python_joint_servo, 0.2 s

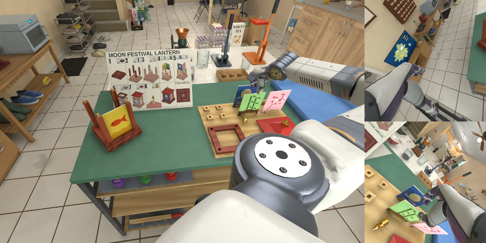R joints 84 125 -98 92 62 -35 26, 221 -815 175, -3 -26 -96, 71 -68 16, 26, tips 15 26 124, 24 67 125, 6 67 125, -10 40 66, -22 39 60. L joints 81 25 -68 101 50 -96 65, 594 52 274, 0 0 -100, -100 0 0, 96, tips 15 12 123, 21 -106 124, 4 -106 125, -13 -107 122, -28 -104 102. Torso joints 725. Base. Head -54 44. Camera 98 -67 621, 42 -58 -69, -81 -58 0
right.servo_j([1.466, 2.181, -1.715, 1.611, 1.087, -0.618, 0.454])
right.gripper.move(0.026)
right.move_thumb(0.015, 0.026, 0.124)
right.move_index(0.024, 0.067, 0.125)
right.move_middle(0.006, 0.067, 0.125)
right.move_ring(-0.010, 0.040, 0.066)
right.move_little(-0.022, 0.039, 0.060)
left.servo_j([1.419, 0.435, -1.189, 1.755, 0.870, -1.671, 1.142])
left.gripper.move(0.096)
left.move_thumb(0.015, 0.012, 0.123)
left.move_index(0.021, -0.106, 0.124)
left.move_middle(0.004, -0.106, 0.125)
left.move_ring(-0.013, -0.107, 0.122)
left.move_little(-0.028, -0.104, 0.102)
torso.move(0.725)
base.move(0.000, 0.000, 0.000)
head.move(-0.947, 0.768)

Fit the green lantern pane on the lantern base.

right.servo_j([1.476, 2.173, -1.750, 1.603, 1.062, -0.596, 0.478])
right.move_middle(0.006, 0.068, 0.125)
right.move_ring(-0.010, 0.040, 0.065)
right.move_little(-0.021, 0.039, 0.060)
